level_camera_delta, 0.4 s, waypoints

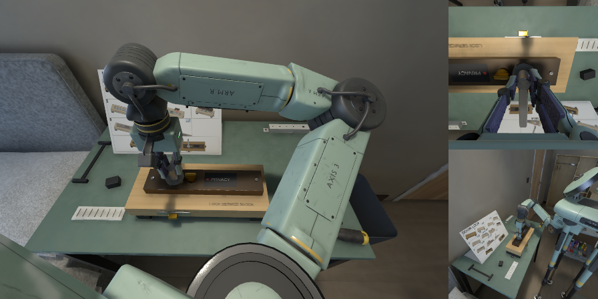R -134 369 268, 0 100 2, -100 0 3, 22. Base. Head 22 48. Camera 532, 0 74 67, 100 0 0

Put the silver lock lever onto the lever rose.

R500503500500500500478 B500500500 E499500
